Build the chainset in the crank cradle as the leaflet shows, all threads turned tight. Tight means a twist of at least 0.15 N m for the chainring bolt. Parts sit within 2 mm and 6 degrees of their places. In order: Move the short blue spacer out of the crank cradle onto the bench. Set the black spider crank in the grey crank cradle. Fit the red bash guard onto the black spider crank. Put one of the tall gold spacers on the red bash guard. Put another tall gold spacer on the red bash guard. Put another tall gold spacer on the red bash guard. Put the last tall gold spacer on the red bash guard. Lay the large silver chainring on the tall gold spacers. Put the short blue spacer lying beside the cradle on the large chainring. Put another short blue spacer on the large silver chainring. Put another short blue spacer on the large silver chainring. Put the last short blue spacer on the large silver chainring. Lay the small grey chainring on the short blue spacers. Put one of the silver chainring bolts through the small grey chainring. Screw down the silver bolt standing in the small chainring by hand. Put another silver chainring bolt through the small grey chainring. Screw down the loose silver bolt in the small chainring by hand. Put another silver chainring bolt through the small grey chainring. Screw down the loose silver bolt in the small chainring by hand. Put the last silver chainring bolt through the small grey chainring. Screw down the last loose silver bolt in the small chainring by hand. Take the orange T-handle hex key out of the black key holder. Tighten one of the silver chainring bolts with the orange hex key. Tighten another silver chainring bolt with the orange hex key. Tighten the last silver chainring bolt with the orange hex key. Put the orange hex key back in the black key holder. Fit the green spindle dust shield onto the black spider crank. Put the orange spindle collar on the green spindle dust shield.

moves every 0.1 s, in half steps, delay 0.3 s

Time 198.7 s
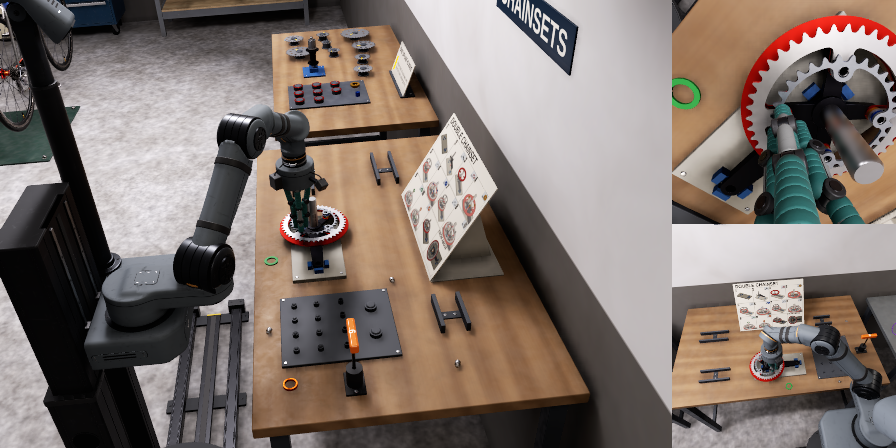C535 R462751615500600500522500598013e439656565

R500500500500608500500
R500500500498608501500
R500500500500610503500
R500500500501610502500
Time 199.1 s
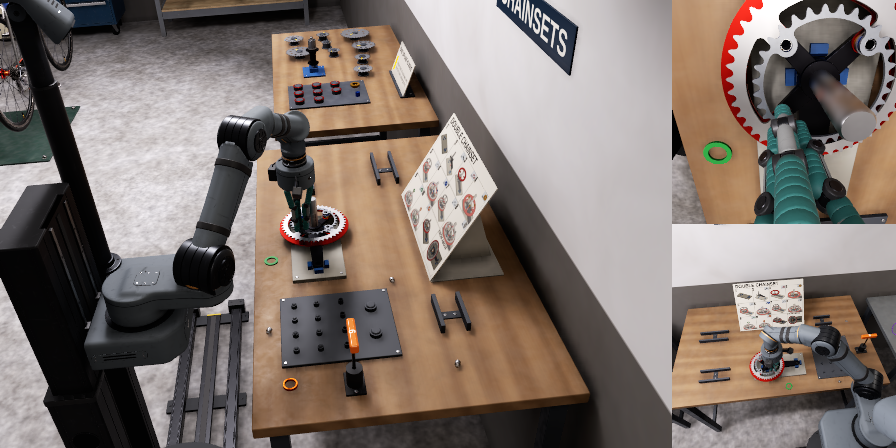C535 R462751615501600500581500559013e439656565

R500500500500608500500e499506493
R500500500500608500500
R500500500500608500500
R500500500500608500500
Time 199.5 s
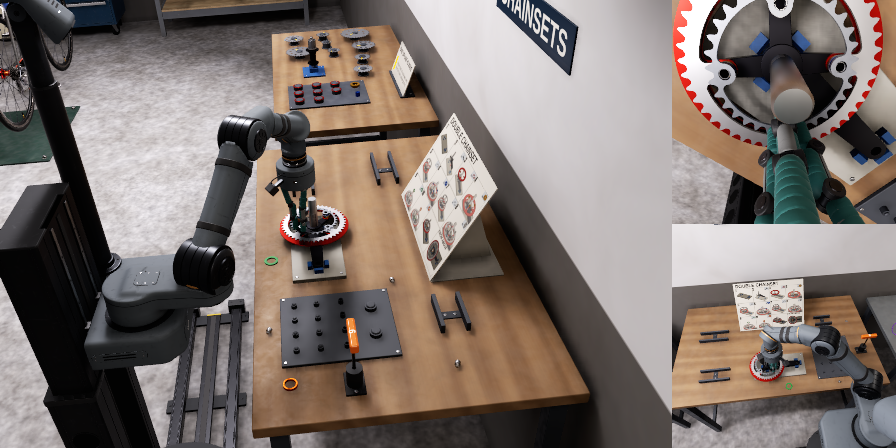C535 R462751615500600500595500470013e439657564

R500500500501608502500
R502500499501608502500
R500500500498608501500
R500500500498608501500
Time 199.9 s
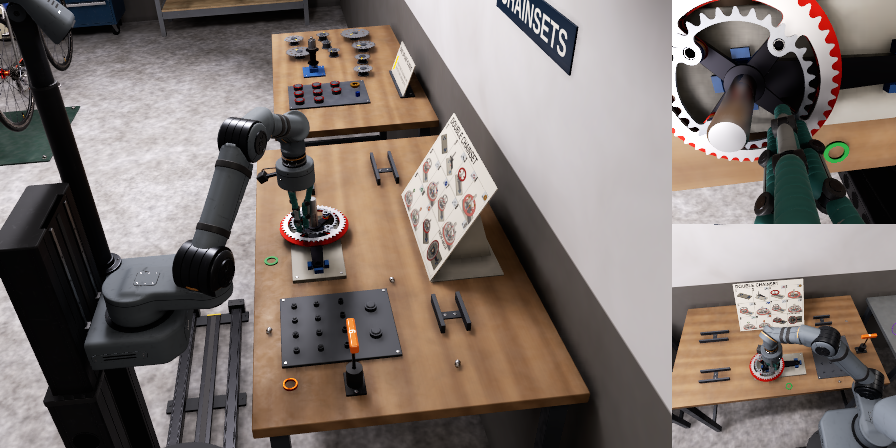C535 R462751615500600500543500410013e439657564

R500500500500608500500e499508493
R500500500500608500500
R500500500500608500500
R500500500500608500500
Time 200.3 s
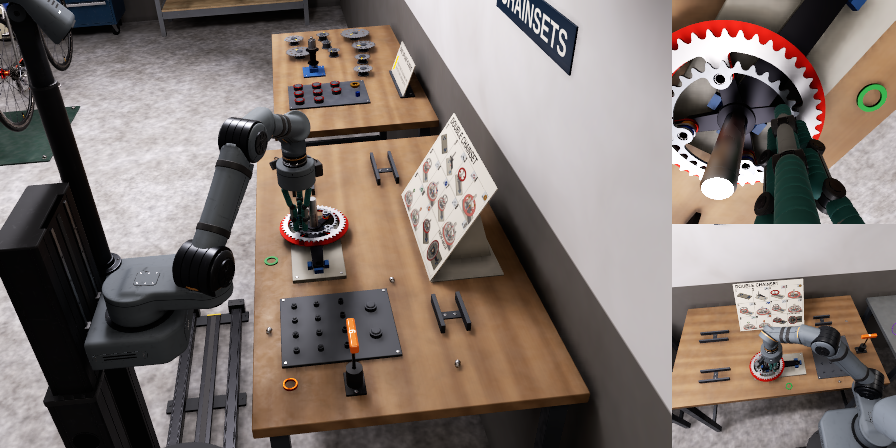C535 R462751615500600500462500407013e439658564

R500500500500608500500
R500500500500608500500
R500500500500608500500
R500500500500608500500
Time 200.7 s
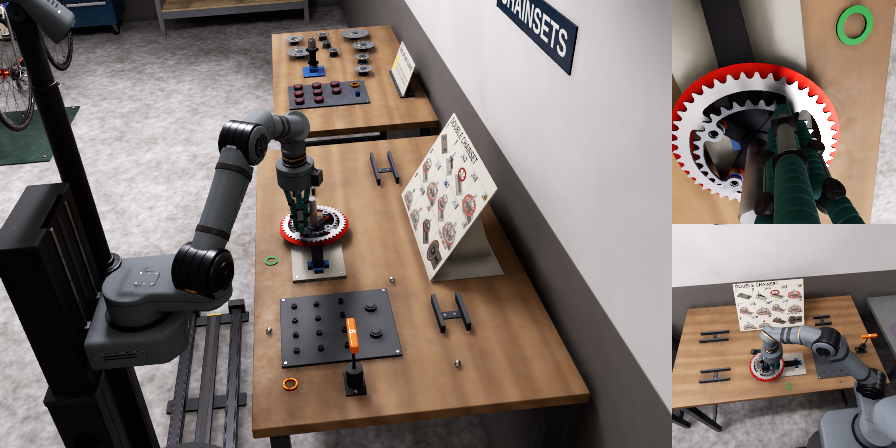C535 R462751615500600500406500465013e439659563

R500500500501602502510
R500500500501564502506
hold
hold
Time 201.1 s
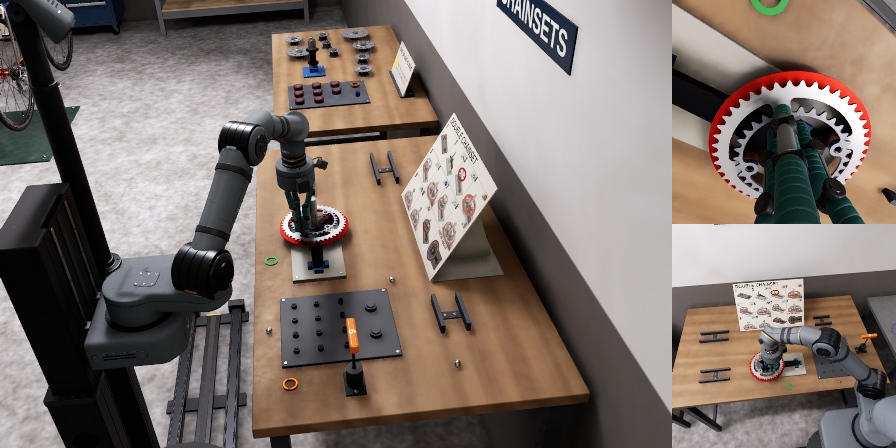C535 R462751615500600501408500539016e439659563

hold
hold
R503486497500498500506
R508472493500492500500
R526478481500472500500
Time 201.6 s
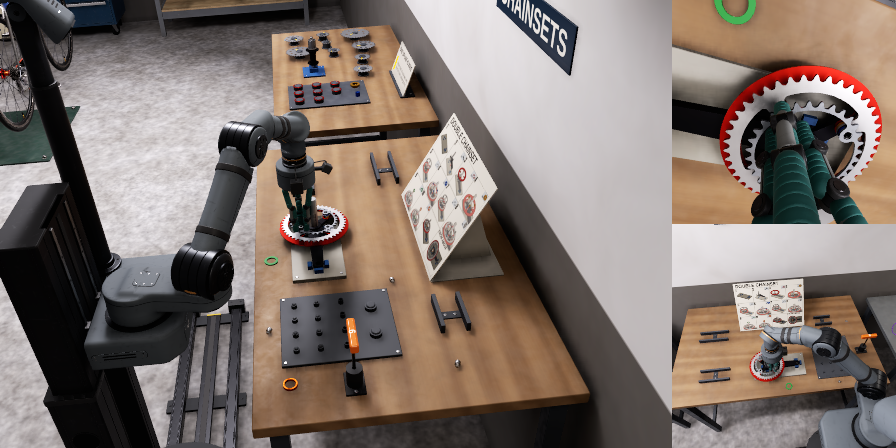C535 R462751615500600501409500542019e439659563

R545492464500452500500
R560500451500438500500
R565500447500430500500
R567502445499426498500
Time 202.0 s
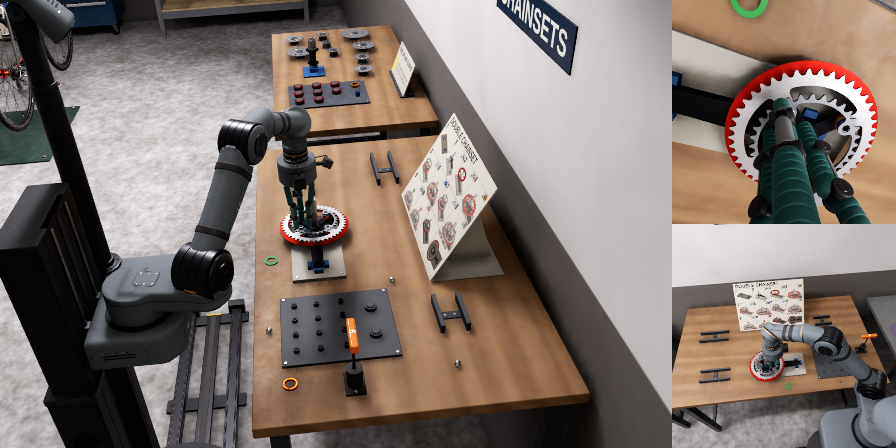C535 R466747612500600500404500528025e442657560

R567506445499426498500
R568510447500426500500
R568512447500426500500
R567512445500426497500
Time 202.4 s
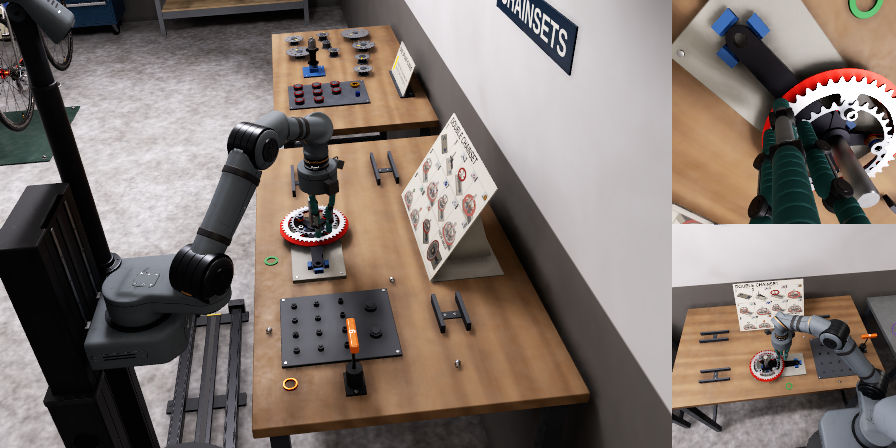C535 R482747599500600500405500469025e449657553

R567512445500426497500e533516471
R567510445500426500500e536522472
R568508447500426500500
R568508447500428497500
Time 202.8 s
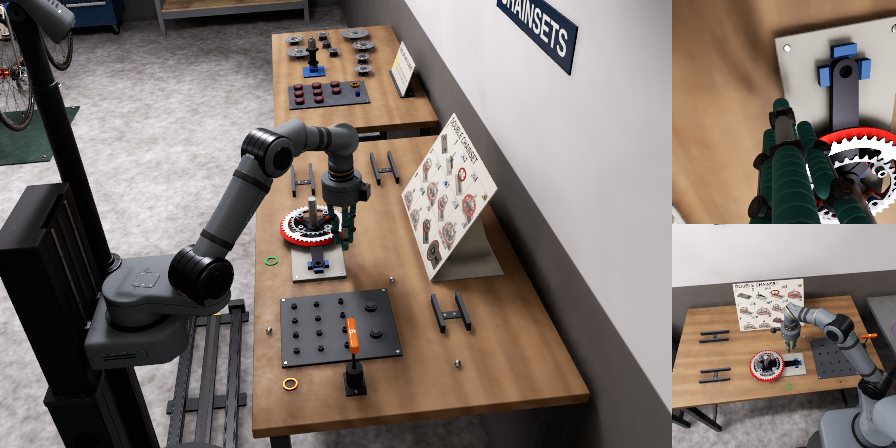C535 R497750587500600500436500423025e456659547

R565508450500428497500
R559508452499434498500
R551508459500444500500
R536508474500460500500
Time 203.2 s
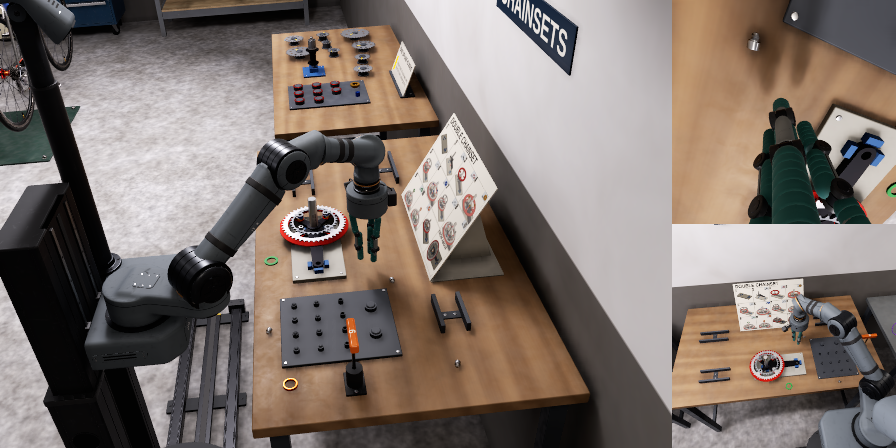C535 R512752575500600500486500401025e465664542

R521510485499476498500
R508506493500490497500
hold
R500500500500500500500
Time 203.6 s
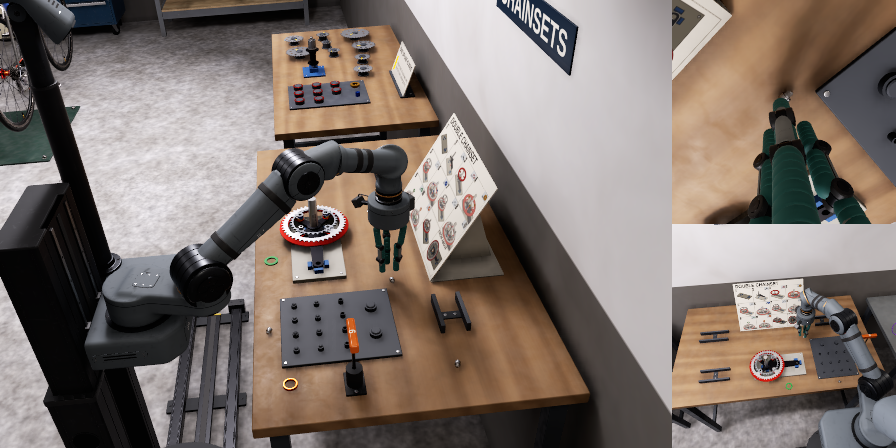C535 R520754569499600500516500401025e470667540

hold
hold
R500512506
R499524508
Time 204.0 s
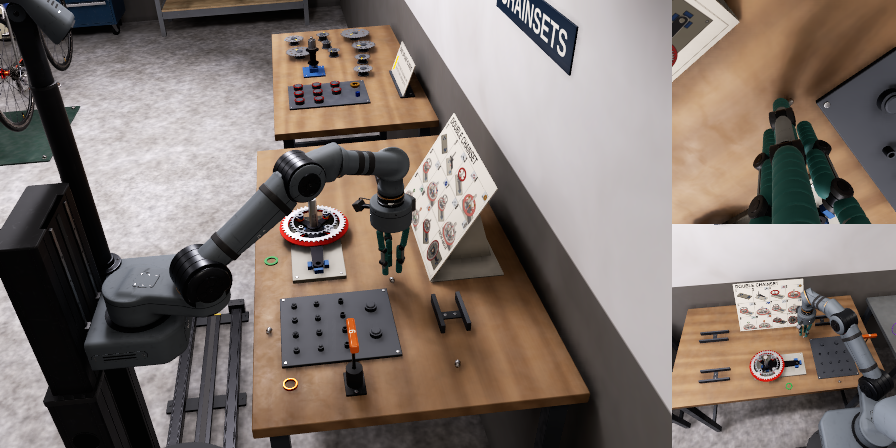C535 R520754568500600500519500402025e470668540

R499528508500498500500
R498524504
R500520500
R500518500
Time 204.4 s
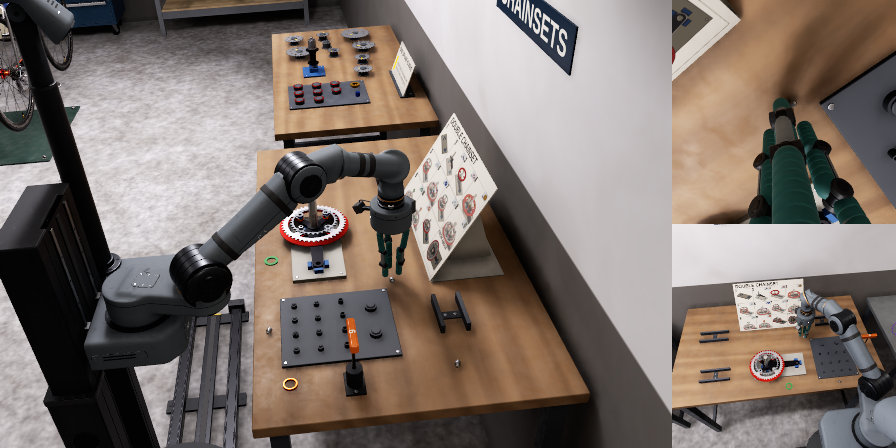C535 R520758570500600500519500402025e471670541

hold
hold
R500500500
R500500500500500500488
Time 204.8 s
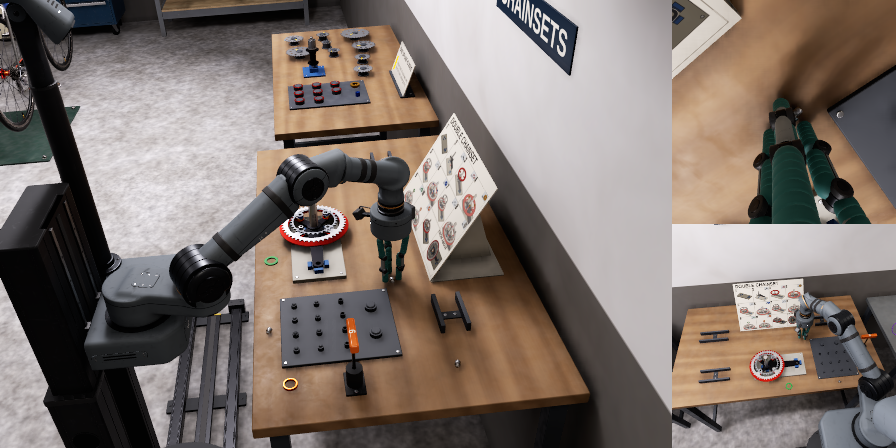C535 R520762570500600500520500402025e471671541

hold
hold
hold
hold
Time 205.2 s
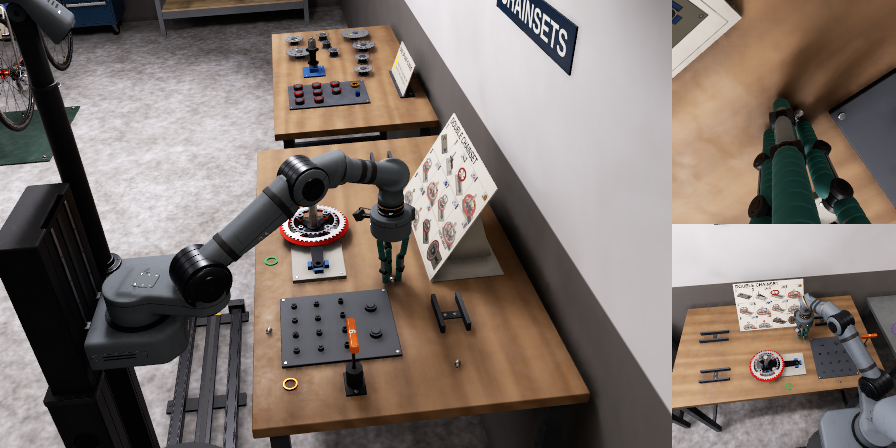C535 R520762570500600500520500402019e471671541

hold
hold
R500500500500500500506
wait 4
R500484500
R494468502500498500500
R472466508501484504500
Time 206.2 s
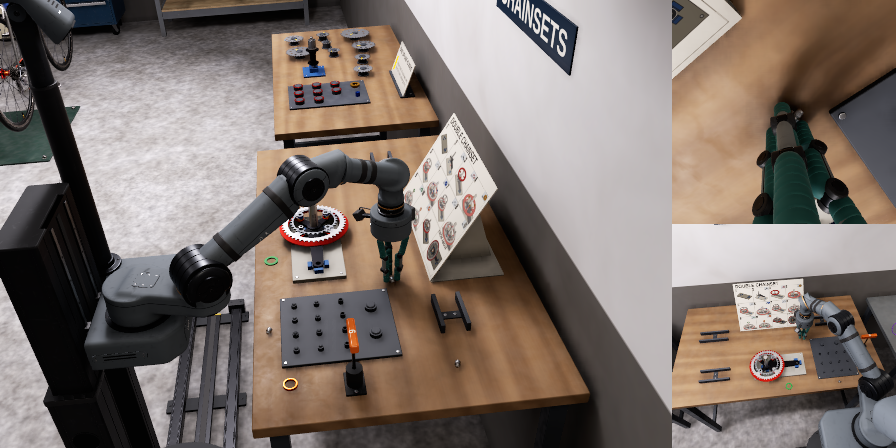C535 R520762570500600500520500402016e471671541

R446474514502468511500
R423482521503454519500
R407486524504446523500
R403488528505442525500
